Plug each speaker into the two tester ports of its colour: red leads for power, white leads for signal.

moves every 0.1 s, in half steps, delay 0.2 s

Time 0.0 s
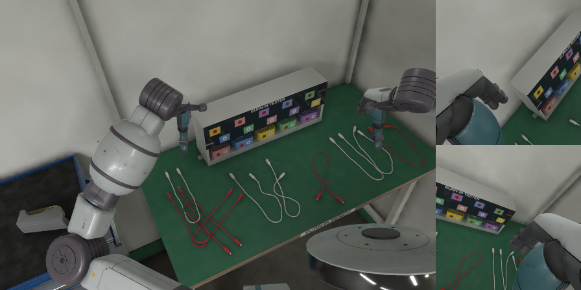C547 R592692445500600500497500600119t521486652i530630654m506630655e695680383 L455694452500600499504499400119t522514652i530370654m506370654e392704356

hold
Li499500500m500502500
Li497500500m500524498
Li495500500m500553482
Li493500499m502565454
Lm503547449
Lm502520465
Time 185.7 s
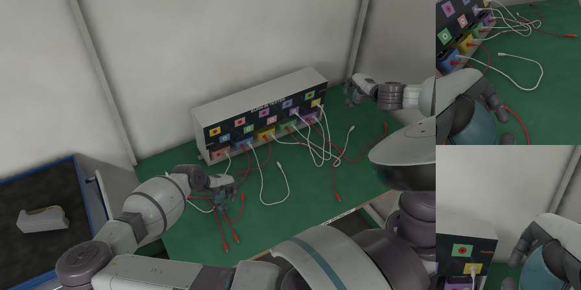C547 R602734526473590535507466594007t524539633i526578635m509555593e712666424 L485777434517595475443489419007t524461633i526422636m509446592e412683334

L504536460503552494500e512526514
L503534466501542496500
L501526476500530498500
L502518486500518498500
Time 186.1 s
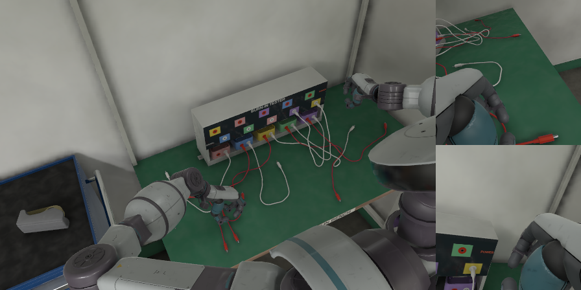C547 R602734526473590535507466594007t524539633i526578635m509555593e712666424 L486784426511596473417494445007t524461633i526422636m509446592e414688335

hold
L501504496498502500500
hold
L500502500
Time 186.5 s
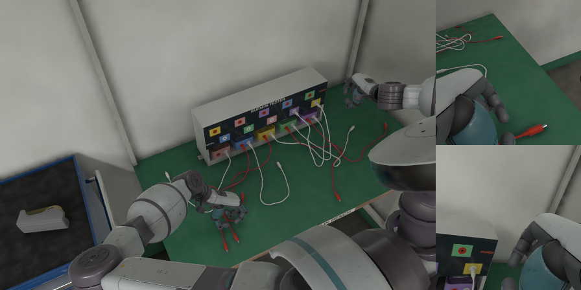C547 R602733526473590535507466594007t524539633i526578635m509555593e712666424 L486787422508596472409496458007t524461633i526422636m509446592e415691336

hold
hold
L503502492500500502500
L506506485
L510512473497500504500
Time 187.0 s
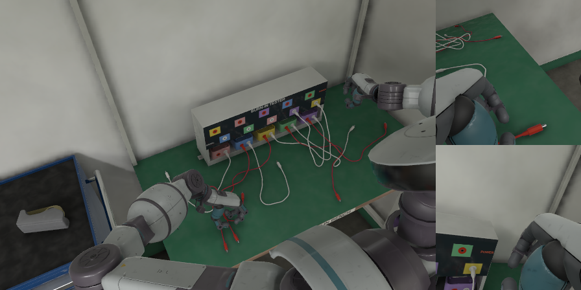C547 R602734526473590535507466594007t524539633i526578635m509555593e712666424 L486788422508596472409495458007t524461633i526422636m509446592e416691336

L513516463497500506500
L511518465497500506500
L510518473497500504500
L504518486
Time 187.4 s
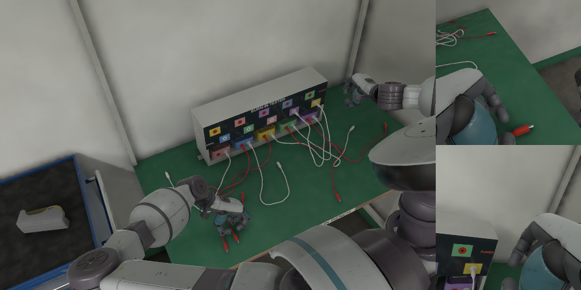C547 R602734526473590535507466594007t524539633i526578635m509555593e712666424 L488790416505595470410491458007t524461633i526422636m509446592e415691334

L503518496500500502500e501500506
L500514500
L500508500
hold
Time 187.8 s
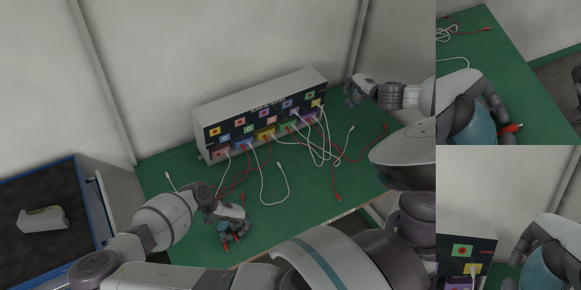C547 R602734526473590535507466594007t524539633i526578635m509555593e712666424 L489794413503595469410489458007t524461633i526422636m509446592e415692333

L498504500
hold
hold
Lt500497500i500503500
Lt500496500i500504500
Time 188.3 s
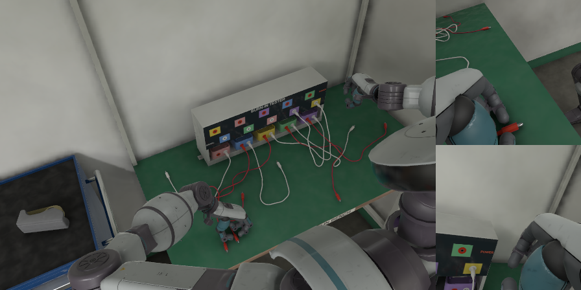C547 R602734526473590535507466594007t524539633i526578635m509555593e712666424 L489794413503595470410490458006t524461633i526422635m509446592e415692334

Lt500496500i501504500
Lt500497500i500504501
Lt500497500i500504501
Lt500497500i500504501
Lt500496500i501505500
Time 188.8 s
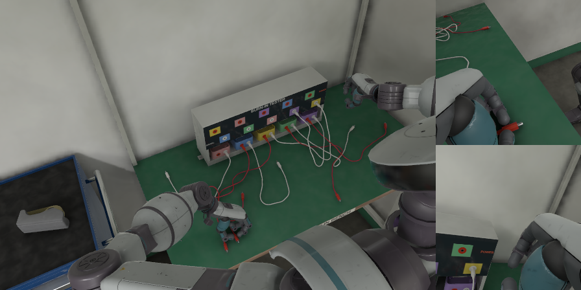C547 R602734526473590535507466594007t524539633i526578635m509555593e712666424 L489795413503595469410490458000t524457633i527427635m509446592e415692334

Lt500498498i500502498
Lt501492495i501508495m500500497
Lt502486492i503513492m500501496
L500500500t502485492i503514492m500500496
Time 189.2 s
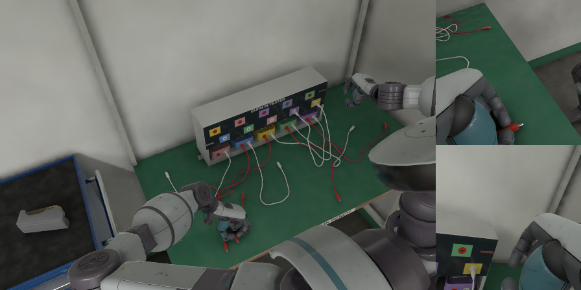C547 R602734526473590535507466594007t524539633i526578635m509555593e712666424 L489795413503595469410490458000t524455634i527430635m509446592e415692334

Lt502486494i502514493m500500496
Lt501490496i499510495m500500496
Lt501494498i499507497m500500496
Lt501494497m500500496
